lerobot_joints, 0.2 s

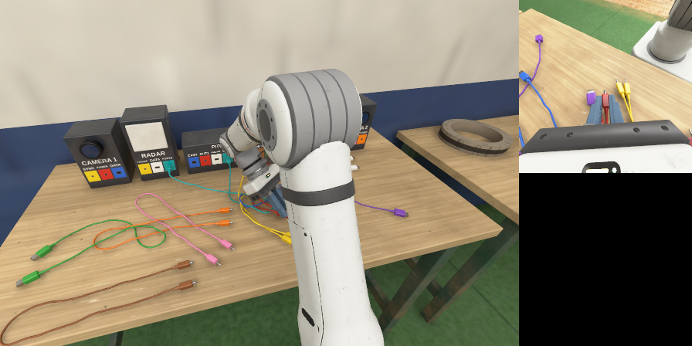R joints -9 23 105 -23 91 154, 444 -27 47, -51 -48 -71, -68 73 0, 12. Torso joints 335. Base. Head -12 38. Camera 8 133 529, 77 -16 -61, -20 -98 0
{"j1.pos": -9.1, "j2.pos": 23.3, "j3.pos": 105.4, "j4.pos": -23.0, "j5.pos": 90.5, "j6.pos": 154.1, "grip.pos": 11, "t1.pos": 334.9, "forward.pos": 0.0, "left.pos": 0.0, "turn_left.pos": 0.0, "pan.pos": -11.6, "tilt.pos": 37.7}

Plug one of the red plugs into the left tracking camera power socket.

{"j1.pos": -9.1, "j2.pos": 22.4, "j3.pos": 104.5, "j4.pos": -23.0, "j5.pos": 92.3, "j6.pos": 153.5, "grip.pos": 0, "t1.pos": 334.9, "forward.pos": -0.1, "left.pos": 0.0, "turn_left.pos": 0.0, "pan.pos": -11.5, "tilt.pos": 37.8}
